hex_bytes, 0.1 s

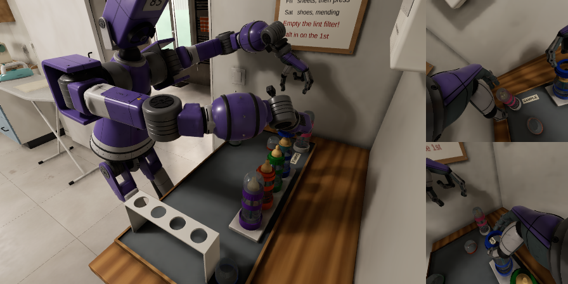R 247 376 681, -9 73 68, 99 1 13, 46, tips 16 16 124, 24 74 125, 6 79 126, -11 44 56. L 313 304 870, 1 100 0, -92 1 39, 65, tips 15 -7 124, 24 -87 125, 6 -87 125, -10 -40 66. Base. Camera 1477, -1 53 85, 100 2 0

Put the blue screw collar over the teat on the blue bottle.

7AA80A856800800800AE7800800800800800800800800800800800800800800800800800800522800800800800800800800800800800800800800800800
